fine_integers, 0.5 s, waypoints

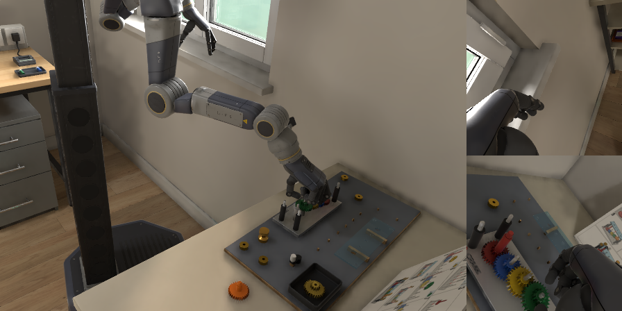R 368 -527 66, 0 0 -100, 71 -70 0, 16, tips 17 25 107, 17 68 108, 6 43 73, -10 40 64, -21 38 57. L 315 178 253, -16 6 -98, -93 34 17, 96, tips 15 12 123, 21 -106 124, 4 -106 125, -13 -107 122, -28 -104 102. Base. Camera -163 -1142 671, 39 76 -53, 91 -41 8
36816,-52722,6574,28955,12163,-41,1555,1682,2532,10663,1698,6831,10827,631,4342,7292,-978,4019,6406,-2106,3845,5739,31465,17768,25264,17383,-24847,-2171,9600,1504,1206,12306,2109,-10569,12422,400,-10623,12529,-1253,-10687,12155,-2813,-10438,10221,0,0,0

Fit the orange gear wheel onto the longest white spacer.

36732,-52736,11471,28955,12170,-51,1566,1733,2532,10720,1685,6836,10821,632,4340,7410,-980,4029,6559,-2078,3903,5915,31467,17779,25256,17384,-24848,-2174,9600,1504,1206,12306,2109,-10569,12422,400,-10623,12529,-1253,-10687,12156,-2813,-10438,10221,-1,0,2
